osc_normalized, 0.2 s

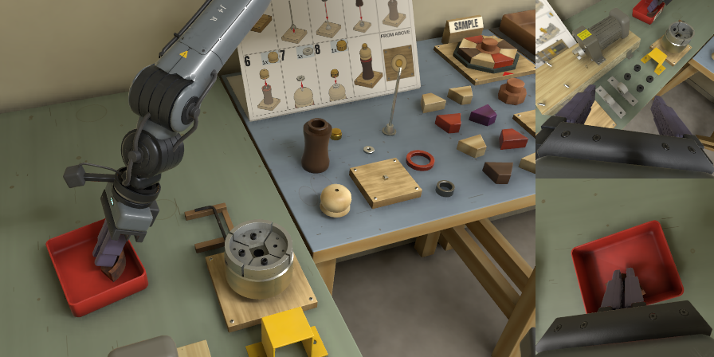R 679 -462 34, 47 -17 -87, -34 -94 0, 8. L 611 88 214, 25 -65 -72, -96 -25 -11, 94. Base. Camera 877 140 705, -50 -55 -66, -74 67 0

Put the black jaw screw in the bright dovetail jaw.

[-0.004, 0.003, 0.116, 0.000, 0.000, 0.000, 1.00, 0.000, 0.000, 0.000, 0.000, 0.000, 0.000, -1.00, 0.000, 0.000, 0.000]
